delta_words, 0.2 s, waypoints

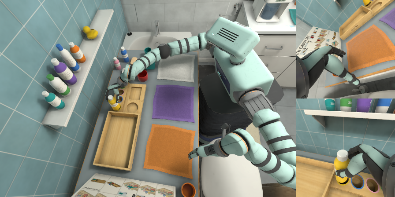R -297 765 437, -19 74 -64, -96 0 28, 39, tips 13 9 104, 18 61 105, 4 61 105. L 152 750 131, 0 100 0, 98 0 18, 81, tips 13 10 103, 18 -89 104, 3 -89 105. Base. Camera 1693, -10 86 49, 99 11 0

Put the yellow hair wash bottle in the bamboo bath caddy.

R down 3 tipaway 0 close 15t502518498i500489497m500494498 L right 0 tipaway 0 B500500500
